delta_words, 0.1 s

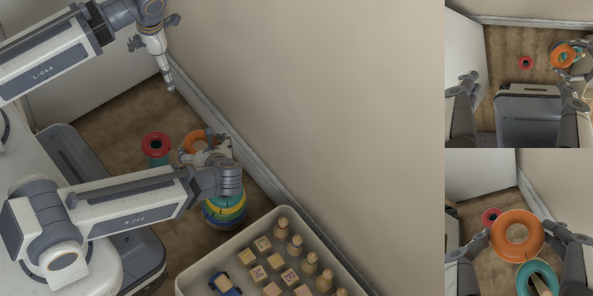R 9 1609 923, -23 67 71, 95 -1 31, 80, tips 0 -52 146, 12 46 147, -12 45 146. L -112 1435 1041, 0 100 0, 60 0 -80, 126, tips 0 75 145, 12 -74 147, -12 -74 147. Camera 1841, 3 87 50, 100 -4 0

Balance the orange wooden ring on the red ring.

R left 42 down 10 away 30 ccw 4 close 15t500511500i500486499m500491499 L right 0
